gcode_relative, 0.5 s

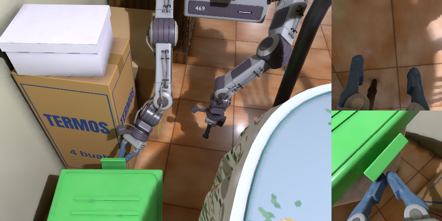R 578 -274 320, 67 -44 -60, -52 -85 5, 0. L 307 16 196, 3 -7 -100, -92 38 -5, 72. Camera 1021 -39 1144, -63 -12 -77, -18 98 -1

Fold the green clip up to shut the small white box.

T1 G91 G1 X19.3 Y3.2 Z14.2 A0.9 B-0.8 C1.1 S0.0
